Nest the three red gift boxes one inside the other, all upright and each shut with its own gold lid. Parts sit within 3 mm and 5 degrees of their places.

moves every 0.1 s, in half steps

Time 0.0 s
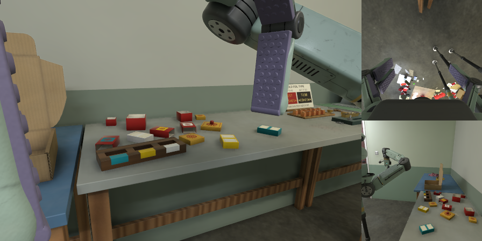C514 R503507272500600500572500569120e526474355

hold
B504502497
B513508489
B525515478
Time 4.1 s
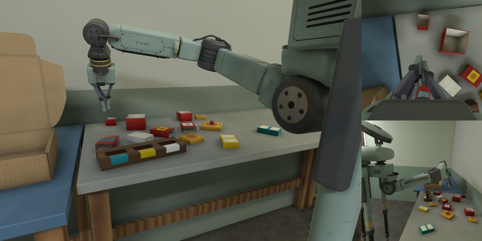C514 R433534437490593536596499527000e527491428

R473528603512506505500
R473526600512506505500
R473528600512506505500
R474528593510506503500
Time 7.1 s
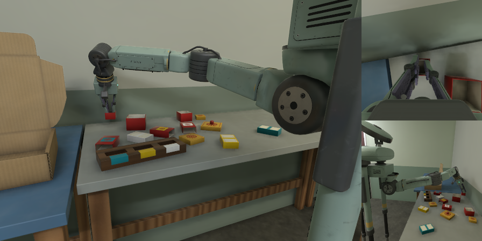C514 R424544470490587548598500520013e519498426

R500500500
hold
R503498500
R510484503500508500500
R522470508500518500500
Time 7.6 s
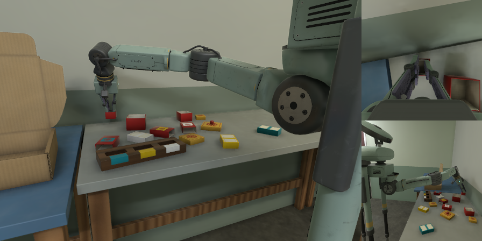C514 R425542471491587548598500518013e519497426

R542466512500528500500
R564470517500534500500
R574476521500538500500
R580482523498540499500
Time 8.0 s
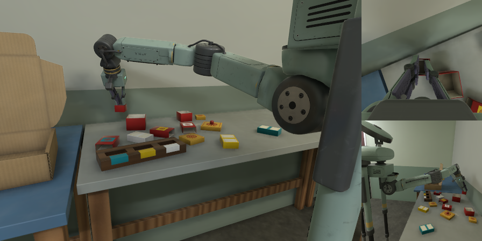C514 R437536474502587549600501495013e524493427

R578488522498538499500e534496516
R580492523500538500500
R580496523500538500500
R582496524498538499500
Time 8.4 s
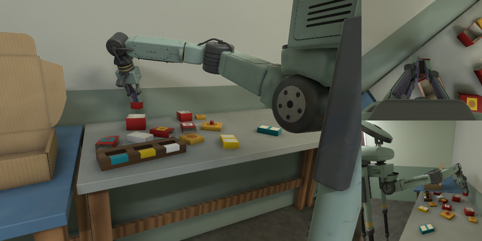C514 R452534478513587547596501471013e532492430

R578498522498538499500
R578498522500538497500
R578500522501538498500
R580502520500538500500
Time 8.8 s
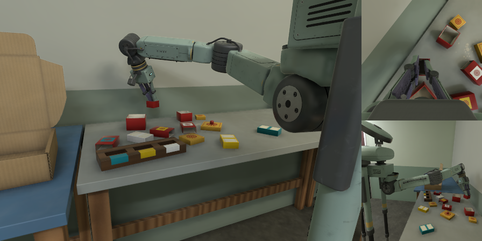C514 R471533483527587540582501443013e540491433

R581504521500538500500e539490507
R578504522498536499500e534484503
R577504520498536499500
R577506520500538500500
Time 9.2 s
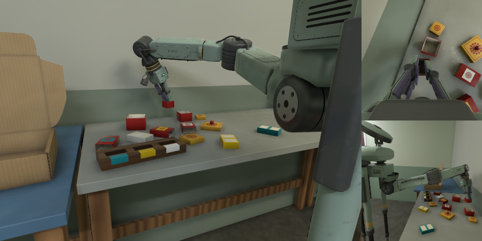C514 R488534488537587531563500423013e548489434

R576510522500536500500
R573512519500534500500e530490502
R555512515500528500500e518488500
R538510511500520500500
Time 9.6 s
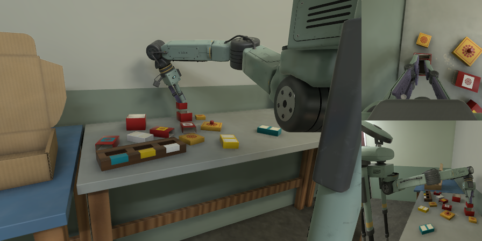C514 R502536492543588521543501410013e555488435

R519508505498510499500
hold
R500500500500500500500
hold
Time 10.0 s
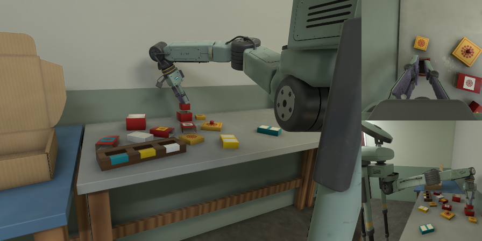C514 R505538493545588519538500408013e555489435

hold
R497510500
R497524500
R497536500
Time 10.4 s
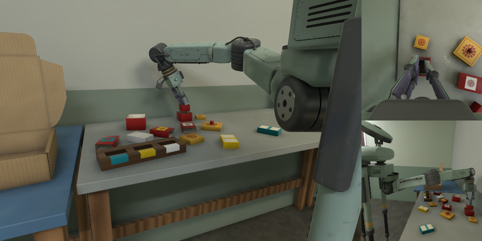C514 R505540493544588519539500408013e555490435

R499538502500502500500
R500536500
R500534500
R500526500
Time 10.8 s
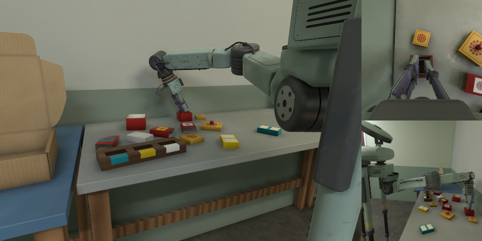C514 R504547493545588518538500407013e555493437

R500520500
hold
hold
hold
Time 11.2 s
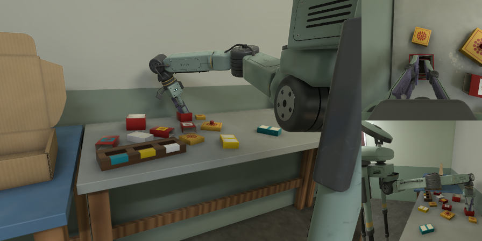C514 R504550493545588518538500407013e556494437

R500500500500500500495
hold
hold
hold
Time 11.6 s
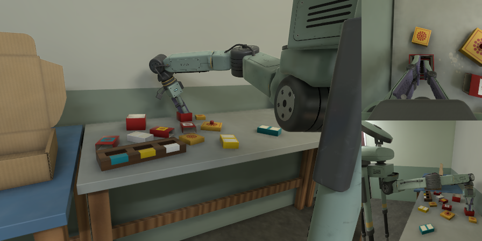C514 R504550493545588518538500407007e556494437

R500494500
R500482500
R500468500
R500458500
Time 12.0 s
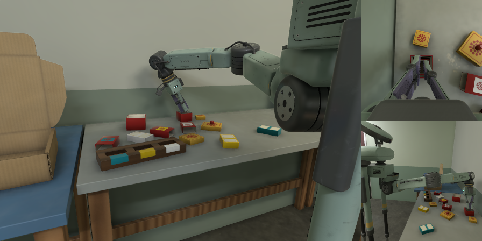C514 R504545493545588518538500407007e555493436

R500464500
R500480500
hold
hold
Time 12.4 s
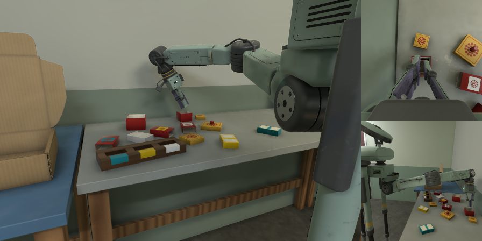C514 R504542493545588518538500407007e555490436

R512498505498504509540
R524494509493508518540
R541494516491514526540
R549500520490516528540
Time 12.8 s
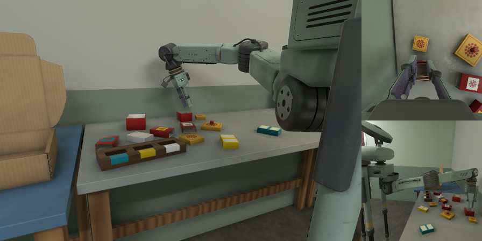C514 R510541495533594511531500405027e562491436

R554506522490516531536
R553512521491516532500
R549518520493516530500
R543524518494514529500
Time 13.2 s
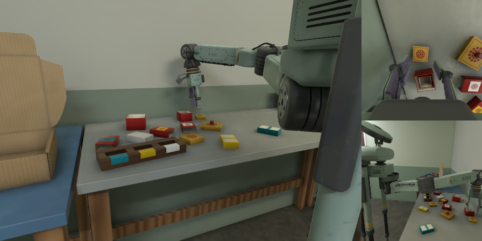C514 R520543499515599503521500402058e577494436

R528526510495512527500
R516524506496510520500
R504514501498506512500
hold
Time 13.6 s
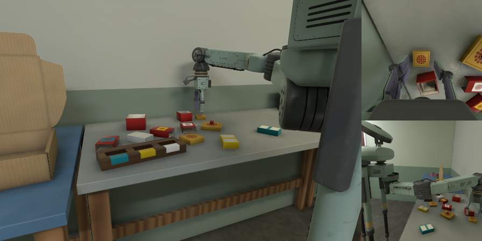C514 R524548501500600500514500401059e586499436

R500500500
hold
R500502500
R500516503
R500528503
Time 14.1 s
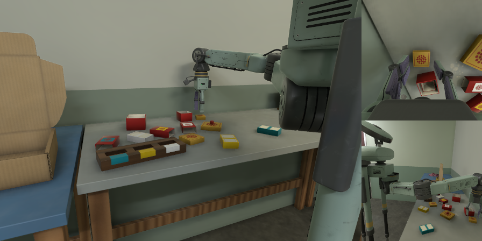C514 R524549501500600500514500401059e586500436

R500530500
R500524500
R500512500
R500504500
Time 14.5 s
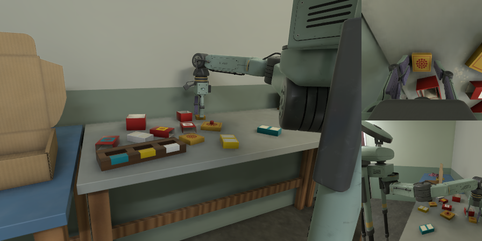C514 R524554501500600500514500401059e587502436

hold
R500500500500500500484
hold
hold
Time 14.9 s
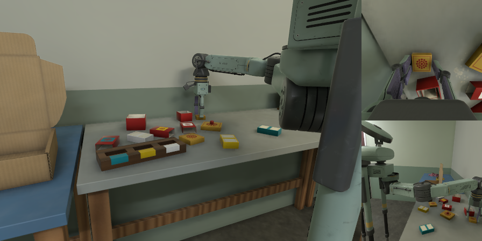C514 R524554501500600500514500401047e587502436

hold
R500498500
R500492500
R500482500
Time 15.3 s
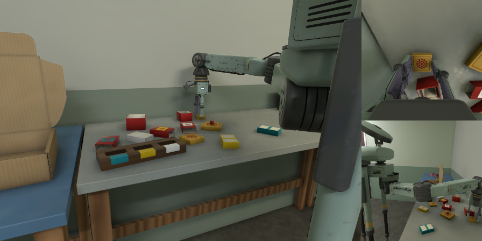C514 R524553501500600500514500401045e587502436

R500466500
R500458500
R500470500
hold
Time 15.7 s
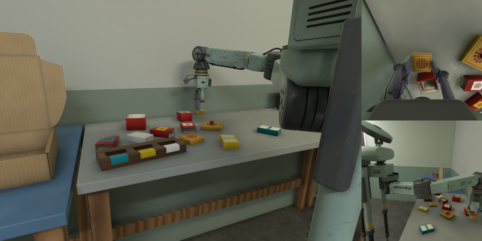C514 R524546501500600500514500401046e586499436

hold
R487482494500492500500
R471464488500484500500
R444462476500476500500
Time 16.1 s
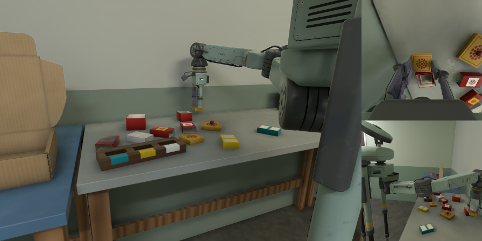C514 R520542499500600500521500402045e584497436

R428476468500474500500
R434492470500478500500
R451502480500484500500
R475506489500490500500
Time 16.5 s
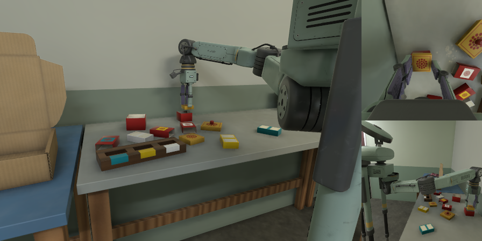C514 R508540494500600500535500406045e576495437

hold
R500500500
hold
hold
R493506499
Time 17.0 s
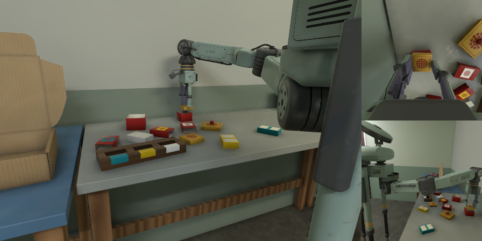C514 R507540494500600500536500407045e576496437

R487512497
R484518494
R488520495
R494520498
